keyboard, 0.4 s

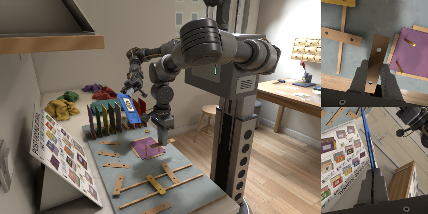R -158 310 946, -5 14 -99, 84 -53 -12, 1. L 3 441 741, 0 100 -1, -47 1 88, 23. Base. Camera 1371, 0 36 93, 100 1 0

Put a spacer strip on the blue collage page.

R> d41 f20 s32 k8 e13 l18 x1 L> x23
